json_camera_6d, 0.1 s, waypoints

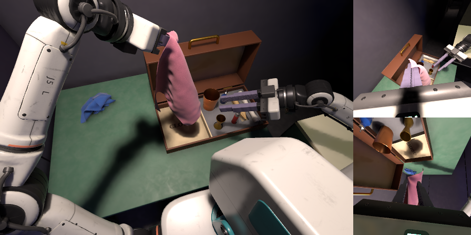R 165 -48 623, -85 6 52, -25 83 -50, 32. L -17 -194 458, 49 -17 85, 77 54 -34, 2. Base. Camera 1584, -1 -53 -85
{"right": {"position": [0.165, -0.048, 0.623], "rotation": [0.461, 0.557, 0.690, -0.247, 0.828, -0.503], "gripper": 0.032}, "left": {"position": [-0.017, -0.194, 0.458], "rotation": [0.400, -0.827, -0.394, 0.774, 0.535, -0.339], "gripper": 0.002}, "base": [0.000, 0.000, 0.000]}

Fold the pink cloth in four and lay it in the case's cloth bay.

{"right": {"position": [0.166, -0.048, 0.623], "rotation": [0.462, 0.557, 0.691, -0.247, 0.829, -0.503], "gripper": 0.034}, "left": {"position": [-0.018, -0.194, 0.458], "rotation": [0.404, -0.826, -0.393, 0.770, 0.539, -0.342], "gripper": 0.000}, "base": [0.000, 0.000, 0.000]}
